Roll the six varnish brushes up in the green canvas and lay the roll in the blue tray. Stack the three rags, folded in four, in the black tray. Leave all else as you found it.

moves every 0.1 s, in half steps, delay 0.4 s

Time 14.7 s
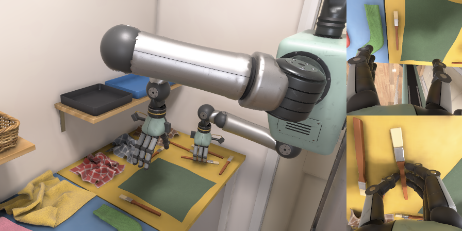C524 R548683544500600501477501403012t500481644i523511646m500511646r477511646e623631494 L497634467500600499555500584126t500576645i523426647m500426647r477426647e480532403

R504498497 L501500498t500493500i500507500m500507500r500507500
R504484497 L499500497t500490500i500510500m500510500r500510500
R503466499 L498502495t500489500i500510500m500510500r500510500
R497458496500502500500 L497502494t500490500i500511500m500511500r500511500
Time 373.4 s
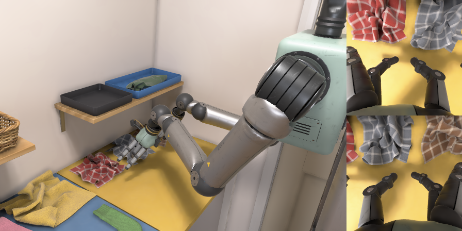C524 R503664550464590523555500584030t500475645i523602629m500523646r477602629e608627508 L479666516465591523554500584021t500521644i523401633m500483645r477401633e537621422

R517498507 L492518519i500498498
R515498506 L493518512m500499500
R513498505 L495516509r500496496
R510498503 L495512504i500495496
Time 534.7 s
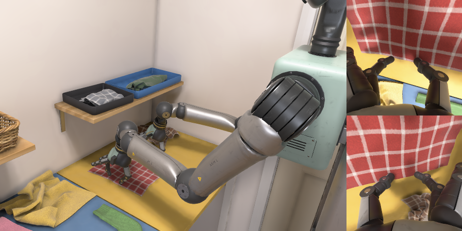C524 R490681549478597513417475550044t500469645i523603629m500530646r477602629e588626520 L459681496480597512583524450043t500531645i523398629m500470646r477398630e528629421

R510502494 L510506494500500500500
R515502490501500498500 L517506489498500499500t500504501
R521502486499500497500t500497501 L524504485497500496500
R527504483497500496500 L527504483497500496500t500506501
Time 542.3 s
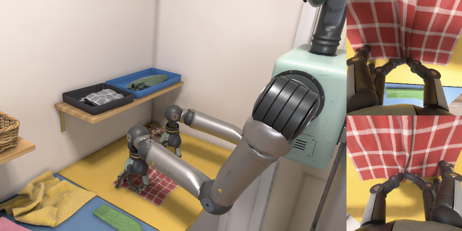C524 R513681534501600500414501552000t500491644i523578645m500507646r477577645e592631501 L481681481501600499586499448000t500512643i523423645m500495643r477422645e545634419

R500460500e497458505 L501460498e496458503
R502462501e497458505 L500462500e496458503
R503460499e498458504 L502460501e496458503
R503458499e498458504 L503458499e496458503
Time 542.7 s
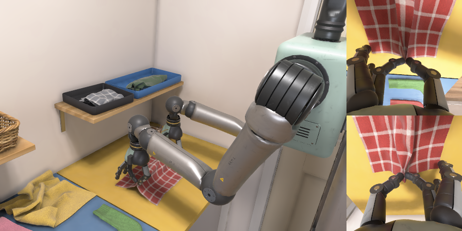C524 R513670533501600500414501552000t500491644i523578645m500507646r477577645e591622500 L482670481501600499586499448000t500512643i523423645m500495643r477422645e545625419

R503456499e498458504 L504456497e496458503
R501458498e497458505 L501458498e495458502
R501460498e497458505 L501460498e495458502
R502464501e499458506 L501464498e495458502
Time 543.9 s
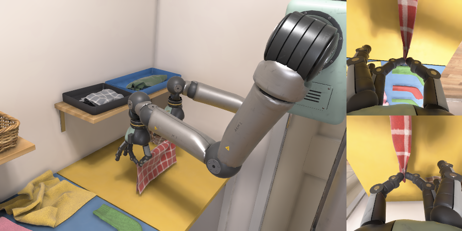C524 R513651534501600500414501552000t500491644i523578645m500507646r477577645e592601501 L482651481501600499586499448000t500512643i523423645m500495643r477422645e545604418

hold
hold
hold
hold
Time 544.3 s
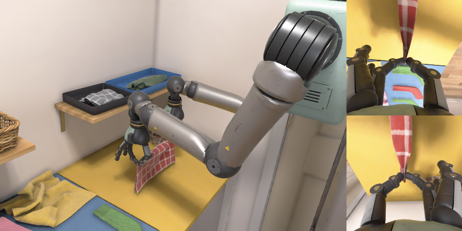C524 R513651534501600500414501552000t500491644i523578645m500507646r477577645e592601501 L481651481501600499586499448000t500512643i523423645m500495643r477422645e545604418

hold
hold
hold
hold
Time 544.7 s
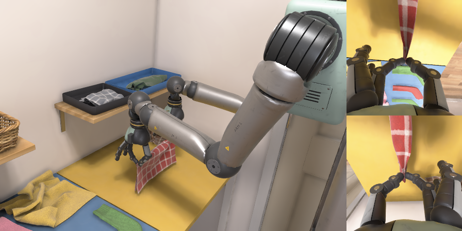C524 R513651534501600500414501552000t500491644i523578645m500507646r477577645e592601501 L481651481501600499586499448000t500512643i523423645m500495643r477422645e545604418

hold
hold
hold
hold
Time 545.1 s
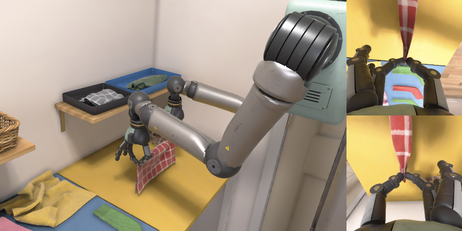C524 R513651534501600500414501552000t500491644i523578645m500507646r477577645e592601501 L481651481501600499586499448000t500512643i523423645m500495643r477422645e545604418

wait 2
R506500497 L504500497502500501500
R510504494503500504500 L510504494503500504500
R517510489504500509500 L517510489503500506500
R525514486506502510500 L526514485506500510500
R535518480508500511500 L535518478507500513500m500522488
R541520474508500511500 L541520474507500513500
R545520472507500513500 L546522472508500511500
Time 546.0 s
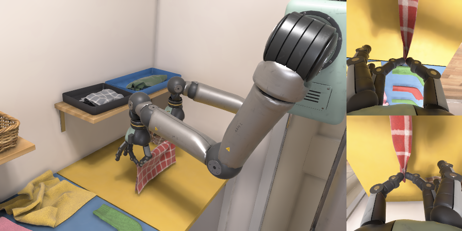C524 R514652533499600501414499552000t500491644i523578645m500507646r477577645e595603500 L482652480499600501586501448000t500512643i523423645m500495643r477422645e547605415

R545522474505500512500 L546524472508500511500t500482492
R543526478504500509500 L541526474506500510500
R539528478505500507500 L538528475505500507500
R535530478503500506500 L537530477504500505500t500482491
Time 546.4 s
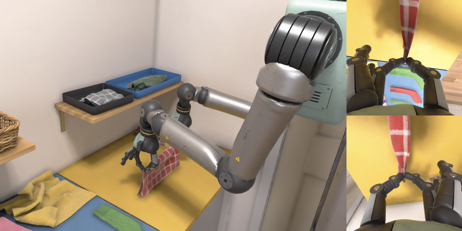C524 R521656528491599506415489552000t500491644i523578645m500507646r477577645e610608498 L490656476490599506585511449000t500512643i523423645m500495643r477422645e555609403

R533530481502500505500 L535530480503500504500m500523487
R530530482503500504500 L533530481503500504500
R529530484503500504500 L528530481
R526530485 L525532484
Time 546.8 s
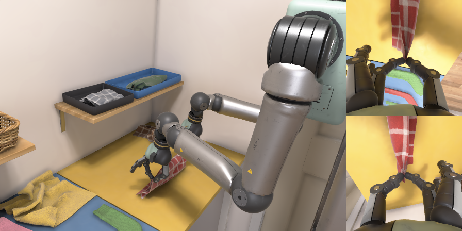C524 R530662523484598510416481551000t500491644i523578645m500507646r477577645e625609502 L499662470484598510584519449000t500512644i523423645m500495643r477422645e560610389

R523530487 L523530487
R520530488 L518528487
R517530489 L517530489
R515528490 L515528490
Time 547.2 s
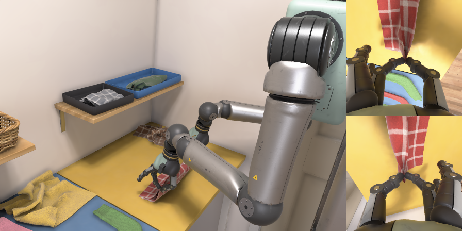C524 R537669519481598512417478551000t500491644i523578645m500507646r477577645e635608509 L505669467482598511584521450000t500512644i523423645m500495643r477422645e561609381

R514524491498500499500 L514524491
R512518495 L513518493
R507510495 L507510495498500499500
R504504497 L504504497
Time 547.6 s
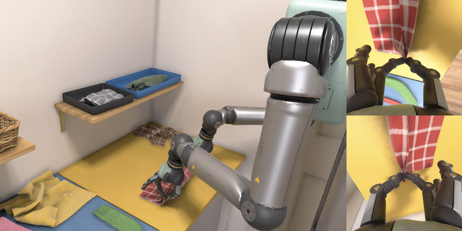C524 R541676517481598511417478551000t500491644i523578645m500507646r477577645e639607514 L509676464482598511584521450000t500512644i523423645m500495643r477422645e561608378

hold
hold
R501498498
Rt500517491i500501500m500472483r500502500 Lt500484492i500498499m500521488r500499499
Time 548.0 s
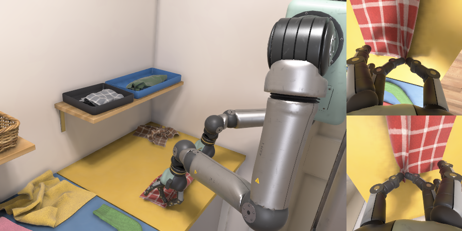C524 R543680515482598510417479551000t500491644i523578645m500507646r477577645e639607514 L511680463482598511584521449000t500512644i523423645m500495643r477422645e561608377

Rt500505496i500510495m500487492r500509496 Lt500498498i500490495m500503497r500490495
Rt500488500i500514492m500509499r500515492 Lt500519501i500483491m500478503r500486492
Rt500480501i500518489m500520500r500521486 Lt500529501i500481488m500466503r500481489
Rt500478502i500516489m500523501r500518487 Lt500530501i500485489m500465503r500484489
Rt500485501i500512491m500517501 Lt500519500i500489491m500479501r500488491
Rt500493500i500507494m500507500 Lt500509500m500492500
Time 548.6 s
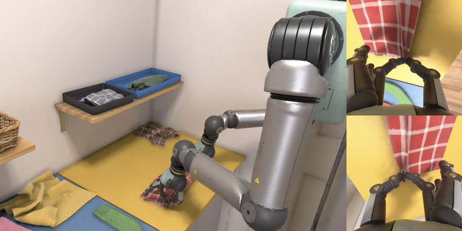C524 R543680515482598510417479551001t500489643i523585642m500508645r477585642e639607514 L511680463483598511584520449004t500514643i523414641m500492643r477415642e561608377

Rt500498500m500501500
Li500499499r500498498
hold
hold
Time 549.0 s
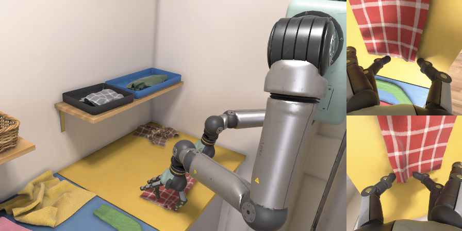C524 R542680515482598510417479551041t500470645i523601631m500529646r477602630e639607514 L511680463483598511584520449063t500540645i523398630m500460647r477399631e561608377

R501496498t500501500 L501496498r500498498
hold
R503492499 L503494499
R503488499 L503490499
R501482498 L501484498
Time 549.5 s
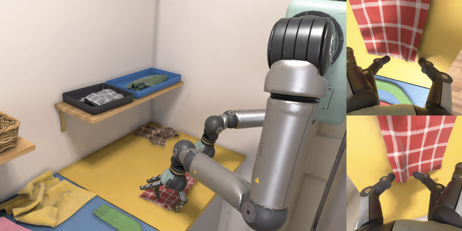C524 R542680515482598510417479551041t500470645i523603629m500528646r477602629e639607514 L511680463482598511584520449064t500541645i523398629m500460647r477399631e561608377

R501478498 L500478496
R502476501 L499474497
R504474502500502500500 L501474498500498500500
R502476505500506500500 L503478499500494500500
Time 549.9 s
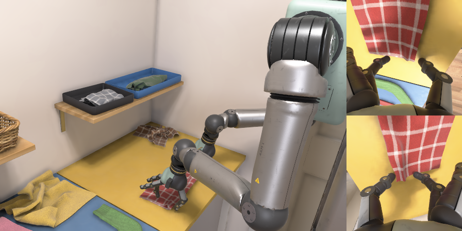C524 R543678515482598510417479551040t500470645i523603629m500528646r477602629e640607513 L511678463482598511584521449064t500541645i523398629m500460647r477399631e561608377

R498480512497514501500 L502480501501488498500
R497484519496522500500 L500484504502480496500
R494488520493528501500 L500488509503472495500
R494490524492532502500 L500490509503468495500
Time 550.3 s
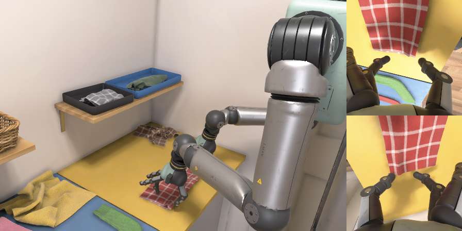C524 R543673516482598510417479552040t500470645i523603629m500528646r477602629e640608510 L511673463482598511584521450064t500541645i523398629m500460647r477399631e562608377

R494490524494534503500 L500490509503468495500
R493488526495534502500 L502490508501468494500
R492488528494534503500 L502490510501468494500
R491490525492534502500 L500490509503466495500
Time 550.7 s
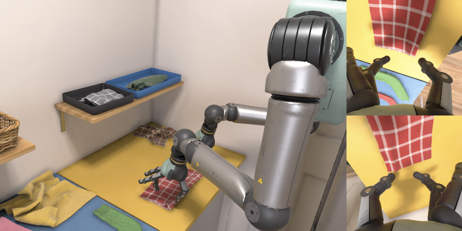C524 R541670520483598510426481564040t500470645i523603629m500528646r477602629e638609503 L511670464483598509591519463064t500541645i523398629m500460647r477399631e563609379

R494490524492532502500 L501490507503466495500
R493488526494532503500 L501490507503468495500
R493488526495534502500 L500490509503468495500
R491488525495534502500 L500490509501466494500
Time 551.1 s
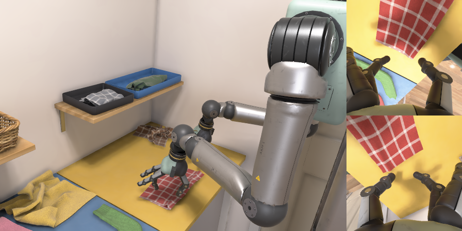C524 R539668526483598508448484584040t500470645i523603629m500528646r477602629e633610497 L511668466486599507598514490064t500541645i523398629m500460647r477399631e563609384

R491490525494534503500 L501490507501466494500
R493490526492532502500 L501490507503468495500
R493488526492532502500 L501490507503468495500
R491488525494534503500 L500490509503468495500
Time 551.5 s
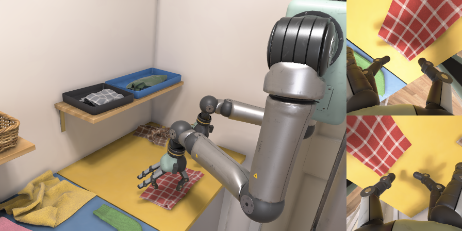C524 R537665532484598507472489595040t500470645i523603629m500528646r477602629e628610494 L510666468489599506598510516064t500541645i523398629m500460647r477399631e562610388

R492490523495532502500 L500492509503468495500
R494490524495530502500 L501492507501470494500
R496490520495526502500 L502492505501474494500
R497492514496520503500 L501494503502482496500
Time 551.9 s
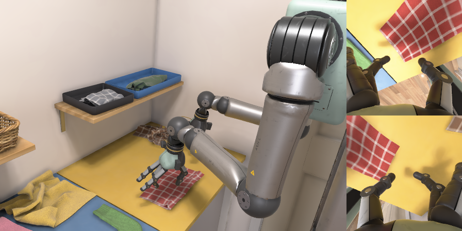C524 R535663538483599505496495600040t500470645i523603629m500528646r477602629e623610493 L510664470492600505591505540064t500541645i523398629m500460647r477399631e561610391

R498494508497512501500 L502496501501490498500
hold
hold
hold
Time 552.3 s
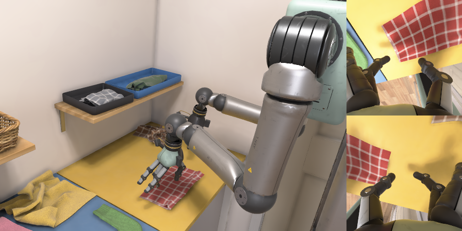C524 R534662543483599504516499599040t500470645i523603629m500528646r477602629e619609493 L510663472495600505582501557064t500541645i523398629m500460647r477399631e561610394

L503500506500496500500
L509504516500490500500
L515506531500482500500
L520510543500476500500
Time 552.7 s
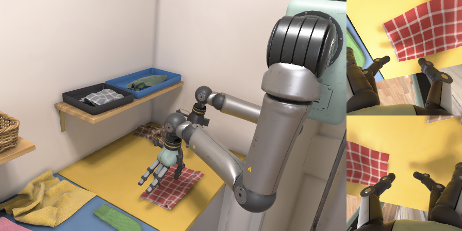C524 R533661544483599503521500598040t500470645i523603629m500528646r477602629e618609494 L510663472496600505579500561064t500541645i523398629m500460647r477399631e561610394

L525512552501472498500
L527514555501470498500
L526516553500474500500
L521522541498478499500
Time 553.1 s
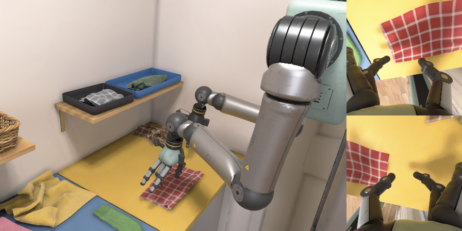C524 R533661544483599503521500598040t500470645i523603629m500528646r477602629e618609494 L512664477496600505573500569064t500541645i523398629m500460647r477399631e558610398

L515526531501484498500
L514530521500488500500
L509532514500492500500
L506530510502496501500
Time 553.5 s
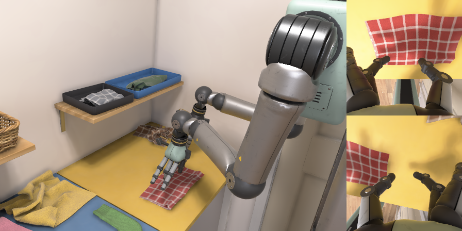C524 R533661544483599503521500598040t500470645i523603629m500528646r477602629e618609494 L517667488496600504558499581064t500541645i523398629m500460647r477399631e557609406

L505522507502498501500
L504512502500498500500
L502504501
hold
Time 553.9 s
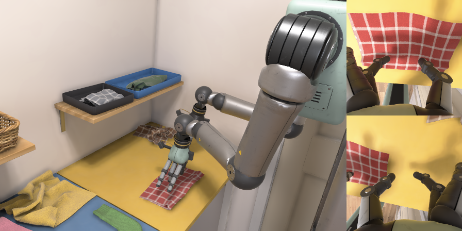C524 R533661544483599503521500598040t500470645i523603629m500528646r477602629e618609494 L520674493496600503550500587064t500541645i523398629m500460647r477399631e560608413

hold
hold
hold
hold
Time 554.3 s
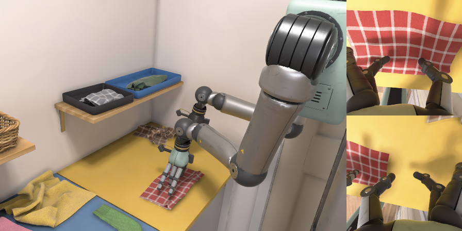C524 R533661544483599503521500598040t500470645i523603629m500528646r477602629e618609494 L520678495496600503549499587064t500541645i523398629m500460647r477399631e561607415

L500498496
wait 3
L501502498
L499506497
L500510496
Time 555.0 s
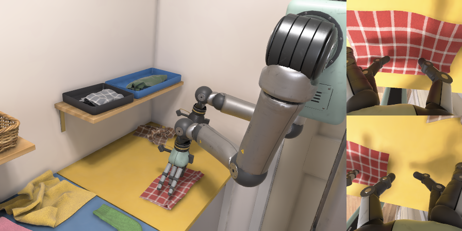C524 R533661544483599503521500598040t500470645i523603629m500528646r477602629e618609494 L520678494496600503549499587064t500541645i523398629m500460647r477399631e561607415

L500514496e500500496
L500518496e498500495
L500518496
L501512498
L501506498
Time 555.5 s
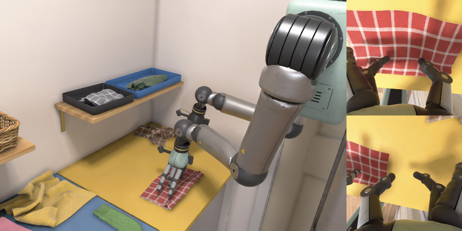C524 R533661544483599503521500598040t500470645i523603629m500528646r477602629e618609494 L520679494496600503549499587064t500541645i523398629m500460647r477399631e562607415

hold
hold
hold
Lt500497500m500504501r500498498
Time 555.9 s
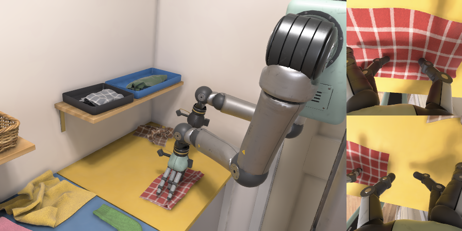C524 R533661544483599503521500598040t500470645i523603629m500528646r477602629e618609494 L520682494496600503549499587064t500541645i523398629m500459646r477399631e562607415

Lt500495500m500505501
hold
Lt500495500
Lt500495500m500505500
L501506498t500495500
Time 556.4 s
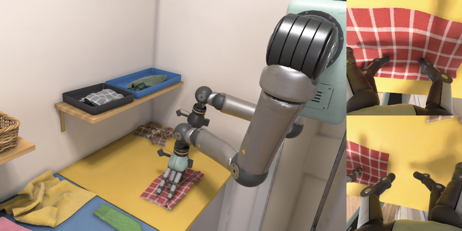C524 R533661544483599503521500598040t500470645i523603629m500528646r477602629e618609494 L520683494496600503549500587062t500540645i523398629m500460646r477400631e562607415

Lt500495500
Lt500495500m500505501
Lt500495500
Lt500495500
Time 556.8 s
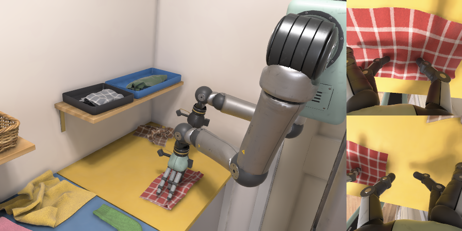C524 R533661544483599503521500598040t500470645i523603629m500528646r477602629e618609494 L520683494496600502549500587057t500536645i523398629m500461646r477400631e561607415

Lt500495500
Lt500494499m500505500
hold
Lt500494500
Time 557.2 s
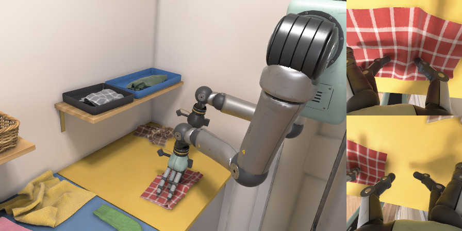C524 R533661544483599503521500598040t500470645i523603629m500528646r477602629e618609494 L520682494496600503549500587052t500531645i523398629m500462646r477400631e562607415

hold
Lt500496500
Lt500495500m500505501
Lt500495500
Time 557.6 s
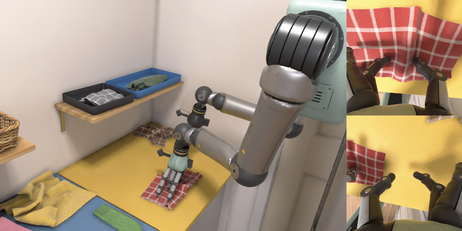C524 R533661544483599503521500598040t500470645i523603629m500528646r477602629e618609494 L520683494496600503549500587046t500527645i523398629m500463646r477400631e561607415

Lt500495500
Lt500495500
Lt500495500m500505500
Lt500495500
Lt500495500
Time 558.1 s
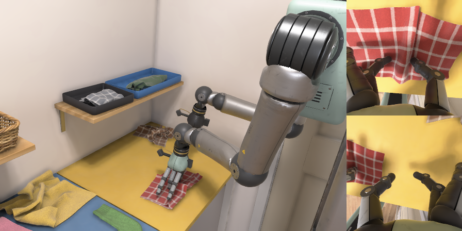C524 R533661544483599503521500598040t500470645i523603629m500528646r477602629e618609494 L520682494496600503549500587039t500521645i523398629m500464646r477400631e562607415

Lt500495500m500505500
Lt500495500
Lt500495500
Lt500495500m500504501
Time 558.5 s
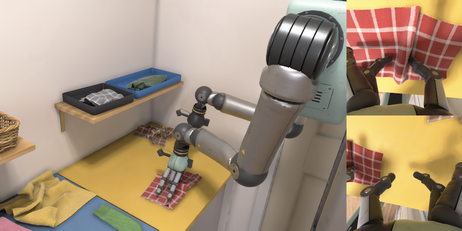C524 R533661544483599503521500598040t500470645i523603629m500528646r477602629e618609494 L520683494496600503549500587033t500516645i523398629m500466646r477400631e562607415

Lt500495500m500504501
Lt500495500
Lt500495500m500505500
Lt500495500
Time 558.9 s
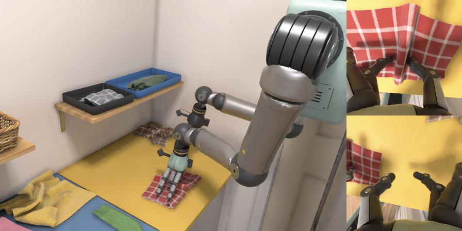C524 R533661544483599503521500598040t500470645i523603629m500528646r477602629e618609494 L520683494496600503549499587026t500511645i523398629m500468646r477400631e562607415

Lt500495500
Lm500504500
Lm500504500
hold
